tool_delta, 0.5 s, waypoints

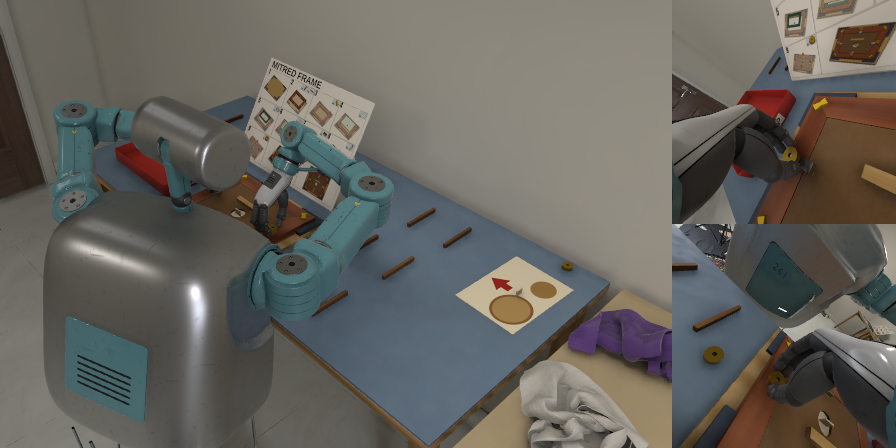R -151 920 1278, -1 100 0, -72 -1 -70, 22, tips 16 28 125, 24 65 126, 6 65 125. L -328 921 1470, 1 100 0, 24 0 -97, 23, tips 15 -27 125, 24 -65 125, 6 -65 125. Base. Camera 973, 0 58 81, 100 0 0

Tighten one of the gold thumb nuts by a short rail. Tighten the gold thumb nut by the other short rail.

R500500503501502460481t500512497i499494498m500495498 L500500503500499460481t501489497i500504499m500504498 B500500500
